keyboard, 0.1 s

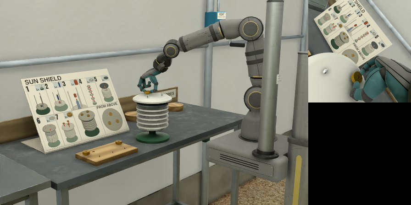R -26 329 1629, 1 100 -1, -87 1 49, 10, tips 13 23 90, 15 54 91, 6 37 55. Base. Camera 1355, 0 22 98, 100 0 0

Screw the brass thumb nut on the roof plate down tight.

> d1 e11 x10
